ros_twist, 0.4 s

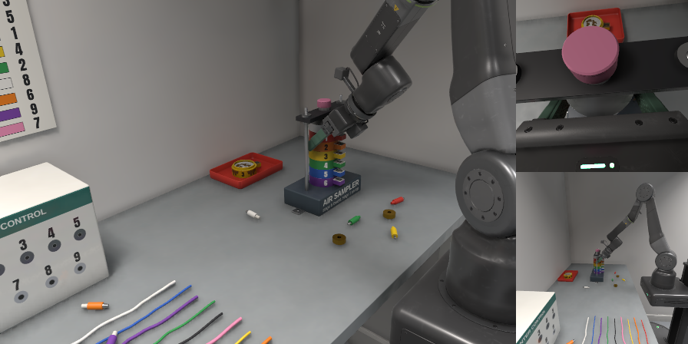R 527 -195 955, 71 0 -71, -1 -100 0, 87. Base. Camera -73 635 1323, 65 -65 -40, -72 -69 -5

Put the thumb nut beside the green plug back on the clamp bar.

twist: {linear: {x: -0.061, y: 0.001, z: 0.030}, angular: {x: 0.00, y: 0.01, z: 0.00}}
gripper: {position: 0.087}
cmd_vel: {linear: {x: 0.000, y: 0.000}, angular: {z: 0.000}}
